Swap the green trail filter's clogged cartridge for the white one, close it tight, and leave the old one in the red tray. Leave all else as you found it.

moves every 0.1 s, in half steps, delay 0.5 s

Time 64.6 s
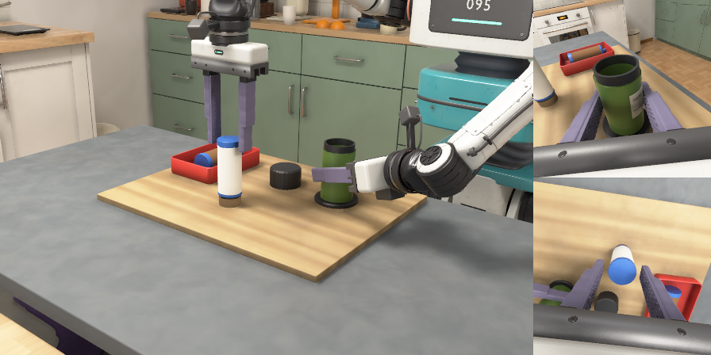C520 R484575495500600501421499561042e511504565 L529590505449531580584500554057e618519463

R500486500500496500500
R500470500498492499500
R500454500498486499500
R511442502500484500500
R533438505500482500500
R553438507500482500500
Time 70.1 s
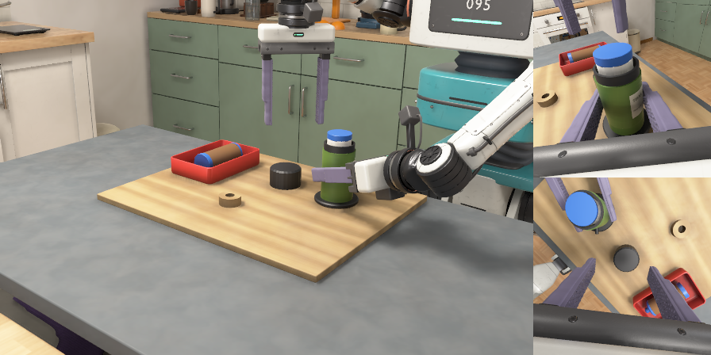C520 R510575519500600499402500481084e501495593 L529590505449531580584500554057e618519463

hold
hold
R500500500
R500502500498500499490
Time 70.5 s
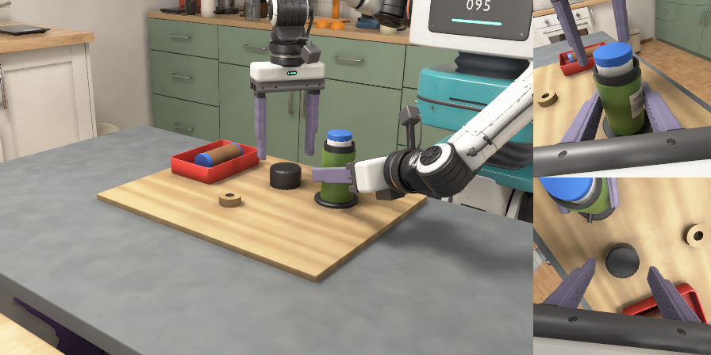C520 R509589520500600500405500469084e499502592 L529590505449531580584500554057e618519463

R500510500
R501520498500500500500
R501536498
R500546497
R500540497
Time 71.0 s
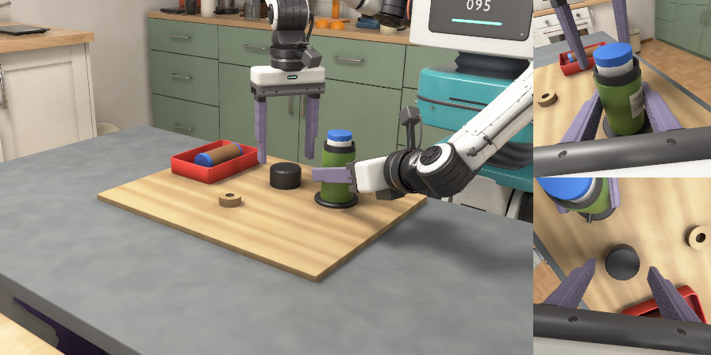C520 R509590520500600500405500469084e499502592 L529590505449531580584500554057e618519463

R500528500
R500514500
hold
hold
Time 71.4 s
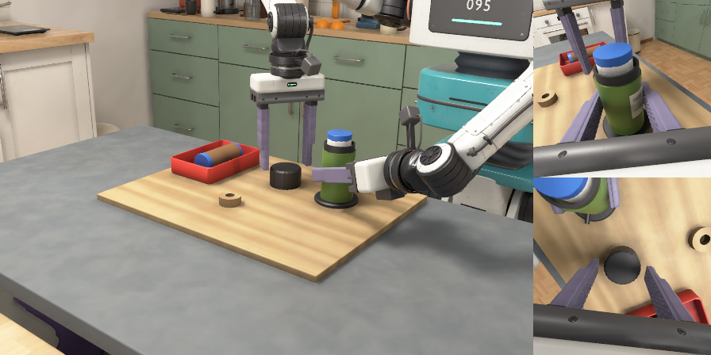C520 R509596520501600500405501469074e499506590 L529590505449531580584500554057e618519463

hold
R500498500500500500460
R500498500500500500460
R500500500500500500460
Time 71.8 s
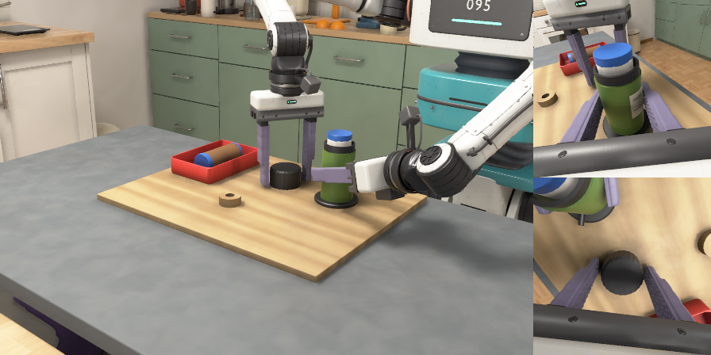C520 R509601519501600500405501469074e498508589 L529590505449531580584500554057e618519463

hold
R500500500500500500460
R500500500500500500490
R500492500500492500490
R500480500500476500490
R500460500500452500500e502480510
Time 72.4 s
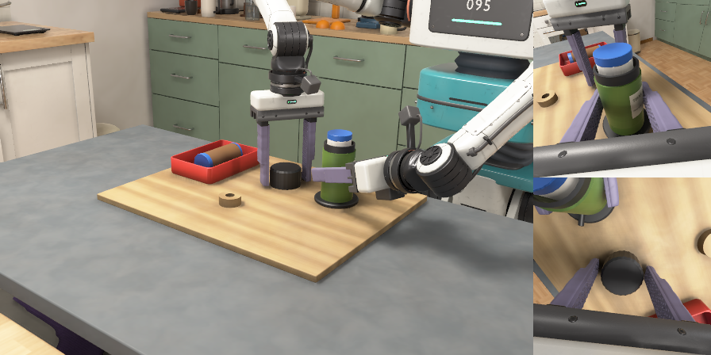C520 R509601519500600500405500469060e498508589 L529590505449531580584500554057e618519463

R500440500500426500500e504474511
R500424500500410500500e504474514
R500420500500404500500e504478511
R503422500500402500500e503480508
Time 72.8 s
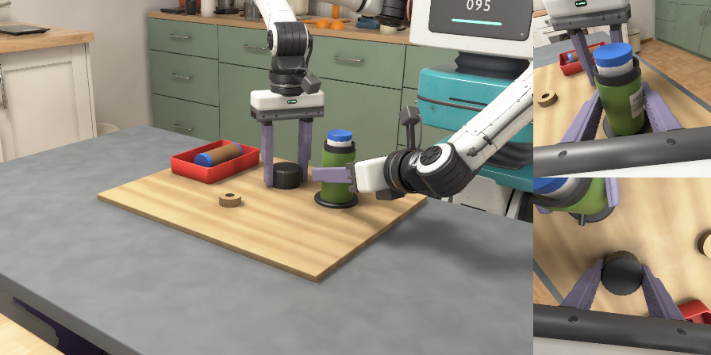C520 R509599519500600500407500464059e498507590 L529590505449531580584500554057e618519463

R504426498502402501500e505482504
R508432494502402501500e507482495
R515442486500400500500e508486488
R524456479501400498500e510490477
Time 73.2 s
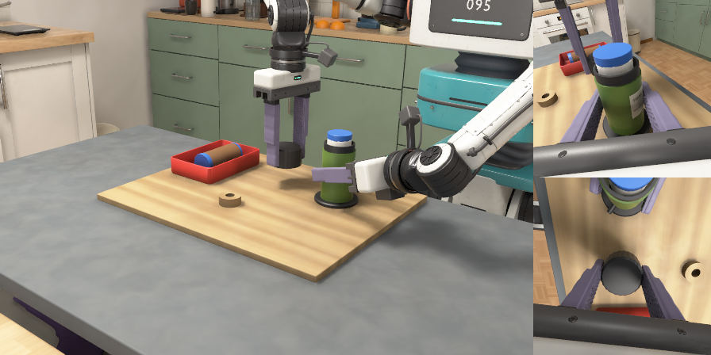C520 R509585519500600500442500419059e499502593 L529590505449531580584500554057e618519463

R532468472502402501500
R542480465500402500500
R550494456500402500500
R555502453500402500500e519504442
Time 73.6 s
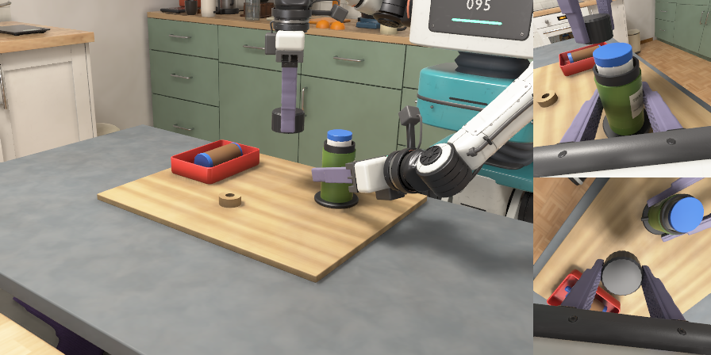C520 R511569518500600500513500401059e500498593 L529590505449531580584500554057e618519463

R558504450500404500500e523504443
R550506456498420499500e520508453
R535506469497442500500
R520502483499466502500
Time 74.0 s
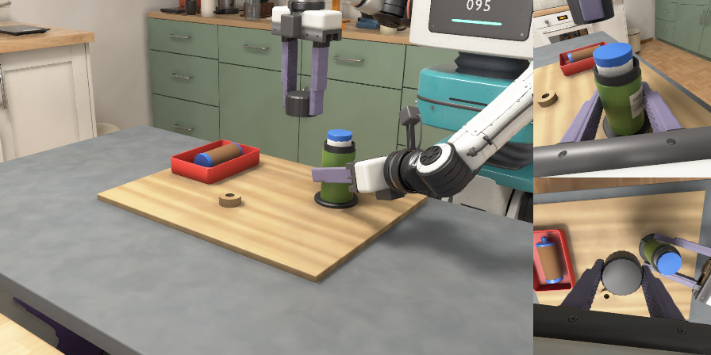C520 R518563511500600500578500437059e503498583 L529590505449531580584500554057e618519463

R508500494500486500500
R501500498
hold
hold
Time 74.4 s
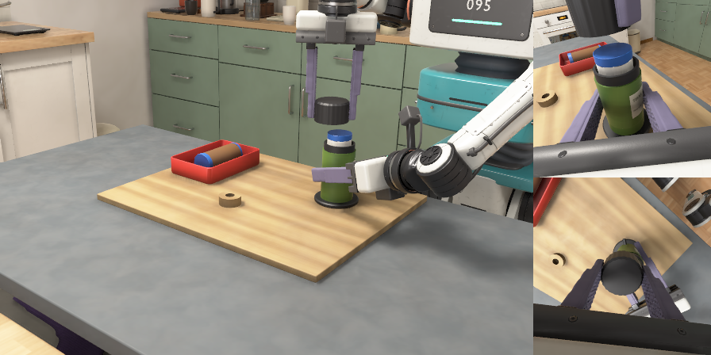C520 R530564501500600500600500498059e507499572 L529590505449531580584500554057e618519463

R499516502
R500532503
R499538502
R500534500
